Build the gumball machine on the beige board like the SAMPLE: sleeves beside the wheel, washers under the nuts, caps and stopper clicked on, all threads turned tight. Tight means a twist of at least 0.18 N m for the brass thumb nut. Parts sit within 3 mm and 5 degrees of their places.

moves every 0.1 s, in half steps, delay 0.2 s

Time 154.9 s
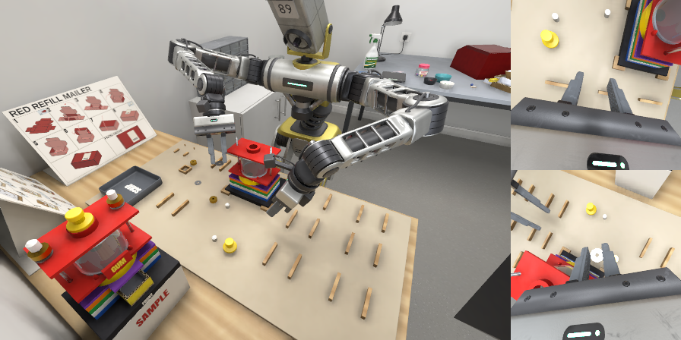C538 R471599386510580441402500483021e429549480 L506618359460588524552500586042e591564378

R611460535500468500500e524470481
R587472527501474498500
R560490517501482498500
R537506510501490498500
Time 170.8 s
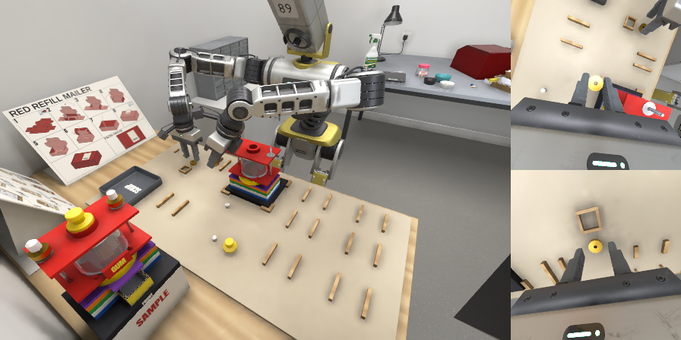C538 R430635440501600500414500551042e419561509 L465600390456588516535501594024e558552387

L620450516501428498500
L623460516501428498500e609420551
L615482515501434498500
L602504513501444498500
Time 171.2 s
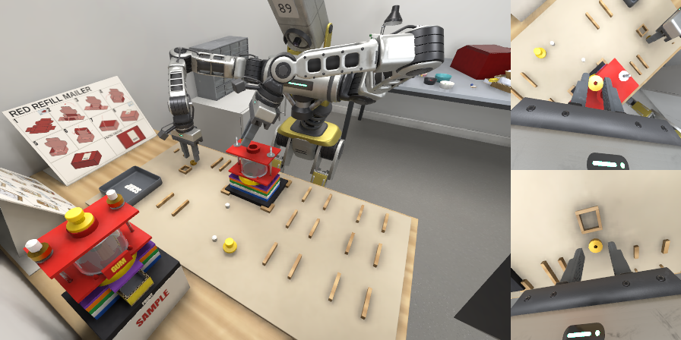C538 R430635440501600500414500551042e419561509 L489587393453588493486500599024e583532390

L568522508501462498500
L538526503501480498500
L513520499
L503508500498498499500
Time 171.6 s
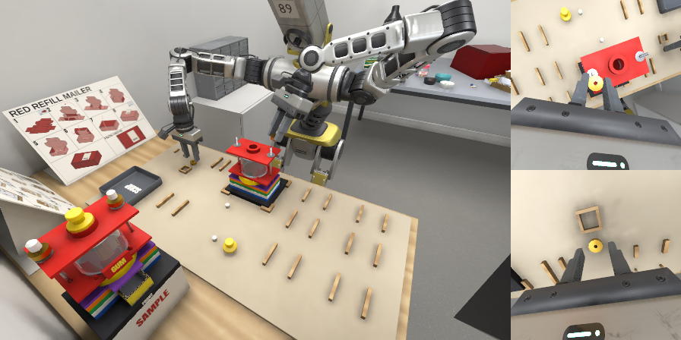C538 R430634440500600500414500551042e419561509 L507588396458588478453499588024e600523399

hold
hold
L490500493
L479500487
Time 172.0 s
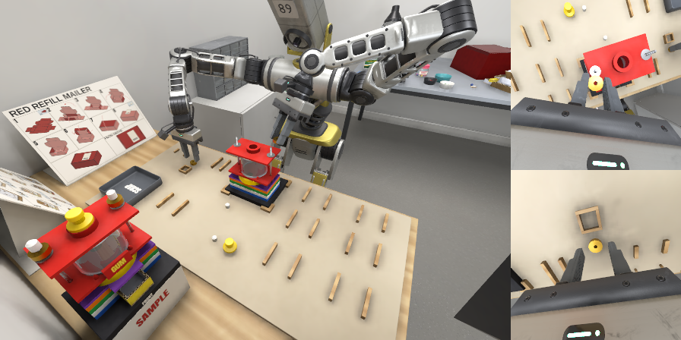C538 R430635440500600500414500551042e419561509 L508590396459588477451500587024e600523400

L478502486
L481502489
L489502492
L495502496
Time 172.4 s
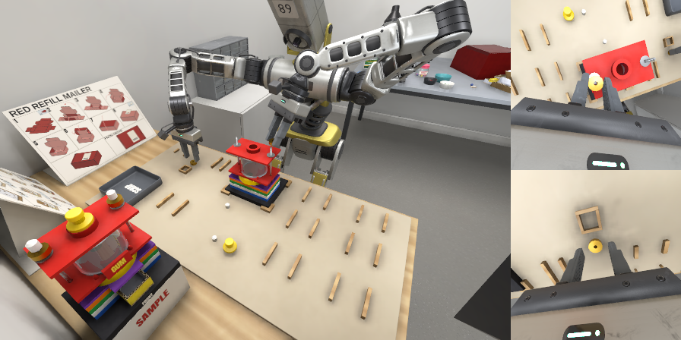C538 R430635440500600500414500551042e419561509 L505590393459589477452500587024e597523399

L500504500
L500506500
L500506500
L500508500
